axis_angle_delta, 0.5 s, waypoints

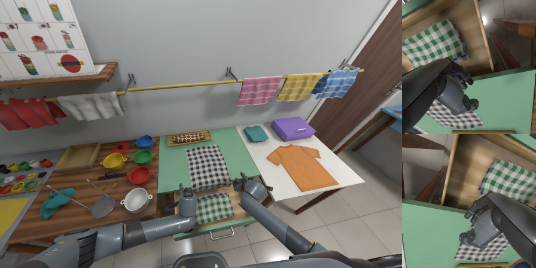R 504 -282 842, 93 -14 -35, -29 33 -90, 33, tips 17 22 123, 26 72 125, 6 72 125, -13 41 66. L 473 60 838, 89 29 -35, 23 37 90, 34, tips 17 -22 123, 26 -72 124, 6 -72 125, -13 -40 67. Base. Head -6 45. Camera 131 -8 1606, 71 -7 -70, -10 -100 0

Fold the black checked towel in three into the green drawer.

right position: 1.0 -0.9 2.1; rotation: 0.56 0.05 -0.83 34.7; gripper: 3.4; thumb: 0.0 0.0 0.0; index: 0.0 0.0 0.0; middle: 0.0 0.0 0.0; ring: 0.0 0.0 0.0
left position: 1.2 0.3 2.1; rotation: -0.58 -0.04 0.82 35.0; gripper: 3.4; thumb: 0.0 0.0 0.0; index: 0.0 0.0 0.0; middle: 0.0 0.0 0.0; ring: 0.0 0.0 0.0
